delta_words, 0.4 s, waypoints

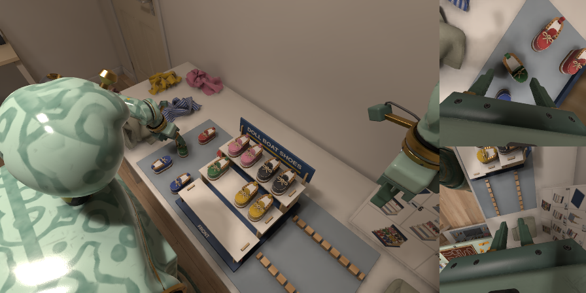R 289 389 214, 0 100 0, 75 0 66, 23. L -201 711 649, 24 94 24, 88 -11 -46, 77. Base. Camera 799, -2 76 65, 100 2 0

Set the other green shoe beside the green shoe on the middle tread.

R right 0 tipaway 0 L right 20 up 14 away 4 tipnear 15 ccw 37 tipleft 7 close 12
